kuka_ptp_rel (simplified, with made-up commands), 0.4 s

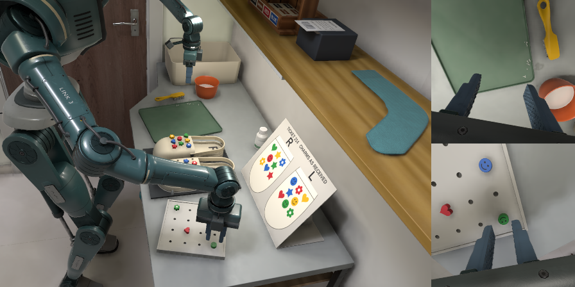R joints 49 38 -66 57 -114 71 -68, 522 -347 59, -1 1 -100, 99 -11 -1, 25. L joints 79 69 -105 110 77 -68 44, 389 336 181, 0 1 -100, 0 100 1, 60. Torso joints 457. Base. Camera 453 -982 868, 5 79 -61, 99 2 10

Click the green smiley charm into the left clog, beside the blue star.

R: PTP_REL {A1 -0.35, A2 -1.01, A3 -0.05, A4 -2.12, A5 -0.14, A6 -1.09, A7 0.29}
L: PTP_REL {A1 0.00, A2 -0.05, A3 0.00, A4 -0.05, A5 0.02, A6 -0.01, A7 0.00}
